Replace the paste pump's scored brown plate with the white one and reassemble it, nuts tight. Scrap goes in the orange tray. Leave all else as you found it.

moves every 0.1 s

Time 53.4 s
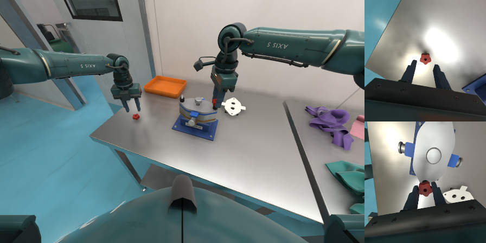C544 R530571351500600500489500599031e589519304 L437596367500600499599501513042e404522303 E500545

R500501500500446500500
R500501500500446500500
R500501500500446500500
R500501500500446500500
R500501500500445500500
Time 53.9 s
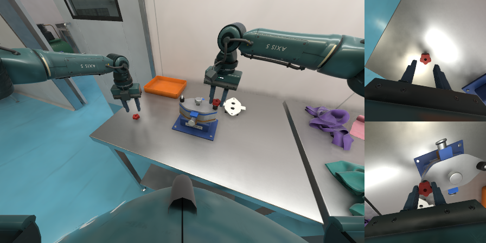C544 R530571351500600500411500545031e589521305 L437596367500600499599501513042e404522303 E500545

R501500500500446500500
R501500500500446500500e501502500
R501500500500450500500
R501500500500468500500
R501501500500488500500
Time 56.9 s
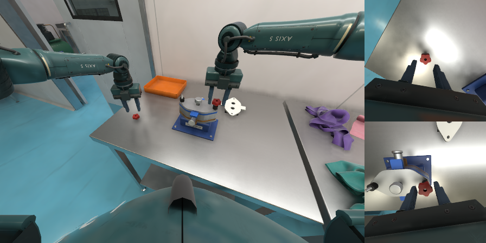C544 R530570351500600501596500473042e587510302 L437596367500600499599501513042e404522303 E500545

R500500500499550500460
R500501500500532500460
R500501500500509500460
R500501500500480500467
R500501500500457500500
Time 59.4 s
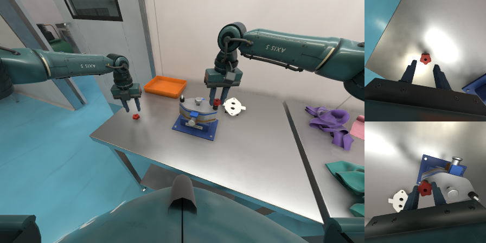C544 R530571350501600500403501477031e589523305 L437596367500600499599501513042e404522303 E500545

R501500500500468500500
R501500500500488500500
hold
hold
R501500500500501500511
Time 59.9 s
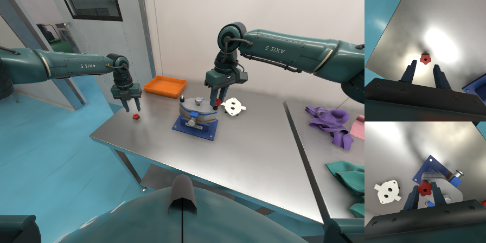C544 R530571350501600500414501449031e589524305 L437596367500600499599501513042e404522303 E500545

R501499500500504500500e500495499
R500499500500523500500
R499499500500543500500
R499500500500552500500
R500500500500553500500
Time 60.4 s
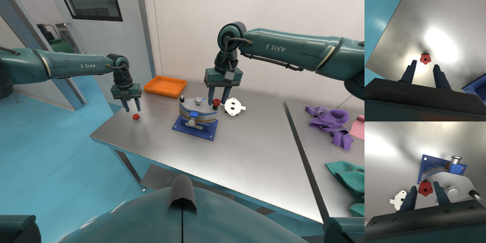C544 R530570350501600500400501499042e589522305 L437596367500600499599501513042e404522303 E500545

R500500500500554500500e500493498
R500500500500554500500
R500500500500553500500
R500500500500553500500
R500500500500554500500e500493498
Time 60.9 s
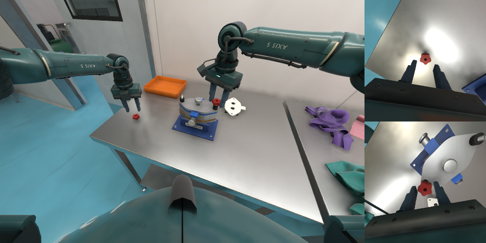C544 R530570351500600500445500583042e589520304 L437596367500600499599501513042e404522303 E500545

R499500500500555500500
R499500500500554500500
R500500500500554500500
R500500500500554500500e500492497
R500500500500554500500
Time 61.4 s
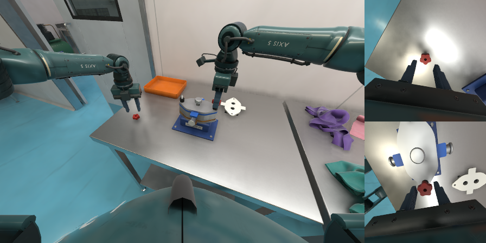C544 R530570351500600500542500591042e588516304 L437596367500600499599501513042e404522303 E500545

R500500500500553500500
R500500500500553500500
R500500500500554500500e498490497
R500500500500554500500
R500500500500554500500
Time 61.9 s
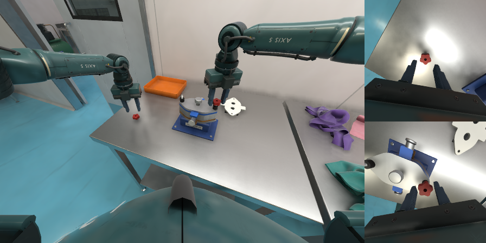C544 R530570351500600501599500515042e588512302 L437596367500600499599501513042e404522303 E500545

R500500500500555500500
R500500500500554500500
R500500500500550500460e495490498
R500501499500531500460
R500501500500508500460
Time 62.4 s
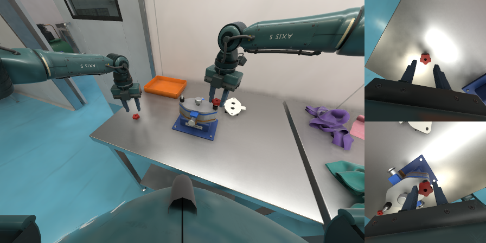C544 R530570351500600501575501434032e586508301 L437596367500600499599501513042e404522303 E500545

R500501500500480500500
R500501500500458500500
R500501500500447500500
R500501500500446500500
R500501500500445500500
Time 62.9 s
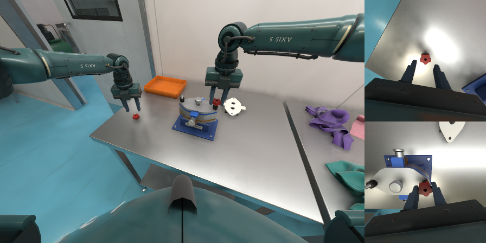C544 R530570350500600501600500497031e588511302 L437596367500600499599501513042e404521303 E500545

R500501500500446500500
R500501500500446500500e501506502
R500501500500446500500
R500501500500446500500
R500501500500446500500
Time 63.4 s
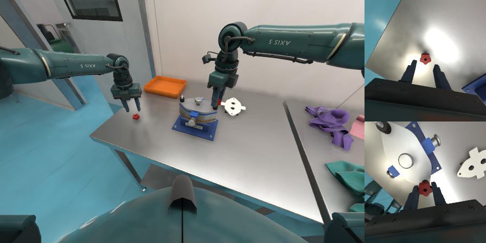C544 R530570350500600500556500583031e589515303 L437596367500600499599501513042e404522303 E500545

R500501500500446500500
R500501500500445500500
R500501500500446500500e500504501
R500501500500446500500
R500501500500446500500
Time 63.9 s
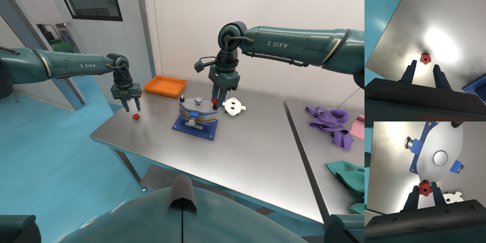C544 R530570351500600500461500592031e589518304 L437596367500600499599501513042e404521303 E500545

R500501500500446501500
R500501500500446501500
R500501500500445501500e502504500
R500501500500445501500
R500501500500446501500
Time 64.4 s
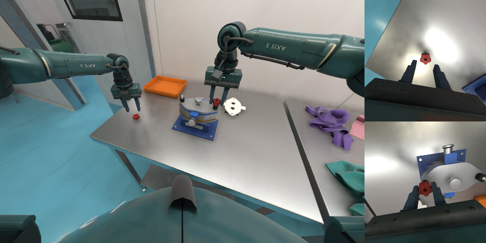C544 R530570351501600500401501516031e589521305 L437596367500600499599501513042e404521303 E500545

R500500500500446501500
R501500500500450501500
R501501500500468501500
hold
hold
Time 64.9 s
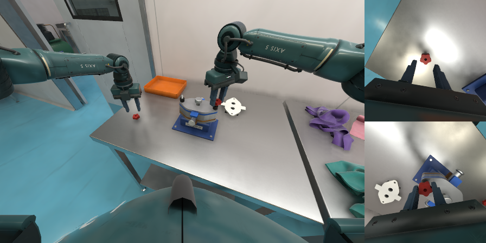C544 R530570351501600500414501450031e589524305 L437596367500600499599501513042e404522303 E500545

hold
R501500500500500500511
R501499500500504500500
R500499500500522501500e500495499
R499499499500542501500
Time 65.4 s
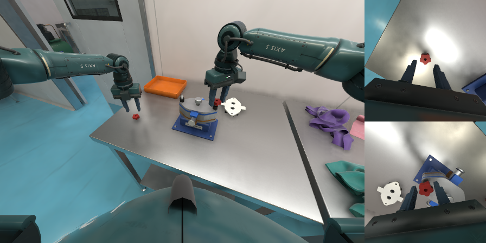C544 R530570351501600500411501455042e589523305 L437596367500600499599501513042e404522303 E500545

R499500500500551501500
R500500500500553500500
R500500500499553500500
R500500500500553500500e500493498
R500500500500554500500
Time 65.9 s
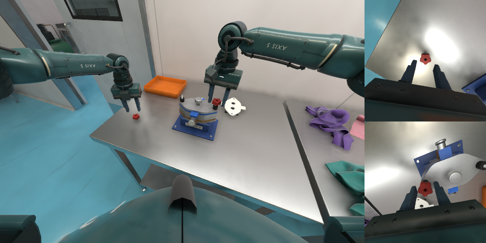C544 R530570350500600500416500554042e589520305 L437596367500600499599501513042e404521303 E500545

R500499500500553500500
R500500500500553500500
R499500500500554500500e499492498
R499500500500553500500
R500500500500552500500
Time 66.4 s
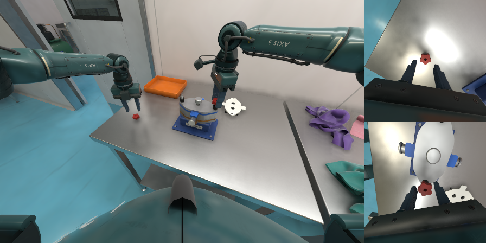C544 R530570351500600500499500600042e589517304 L437596367500600499599501513042e404521303 E500545

R500500500500553500500
R500500500500553500500
R500500500500553500500e498491498
R500501500500549500460
R500500500500531500460
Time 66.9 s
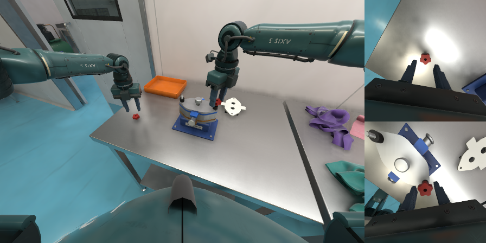C544 R530570351500600501582500558039e588514303 L437596367500600499599501513042e404521303 E500545

R500501500500508500461
R500501500500482500500
R500501500500461500500
R500501500500452500500
R500501500500450500500
